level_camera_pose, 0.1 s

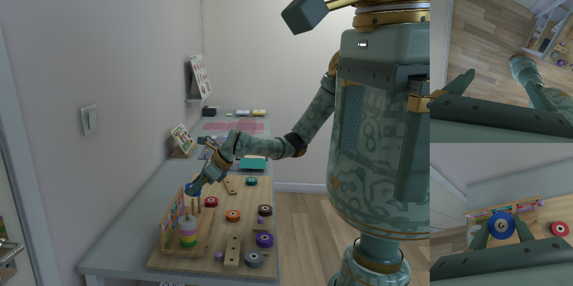R -80 433 863, -68 73 10, 15 0 99, 52. L 152 111 274, 0 100 0, 1 0 100, 110. Base. Camera 611, -1 31 95, 100 3 0
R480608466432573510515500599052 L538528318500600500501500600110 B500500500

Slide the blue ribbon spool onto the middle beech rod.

R480612466433574510515500599043
